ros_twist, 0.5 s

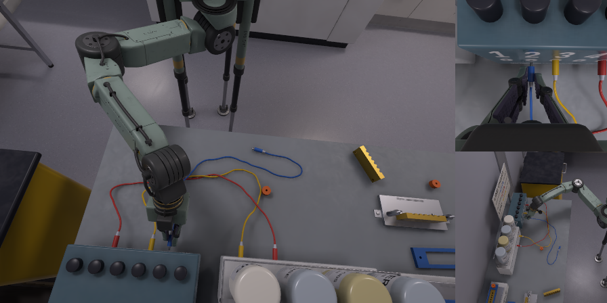R 832 -183 72, 42 -13 -90, -22 -98 4, 12. Base. Camera 887 -87 697, -39 12 -91, 14 99 7

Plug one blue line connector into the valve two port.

twist: {linear: {x: 0.026, y: -0.004, z: -0.001}, angular: {x: 0.00, y: 0.00, z: 0.00}}
gripper: {position: 0.000}
cmd_vel: {linear: {x: -0.001, y: 0.000}, angular: {z: 0.000}}
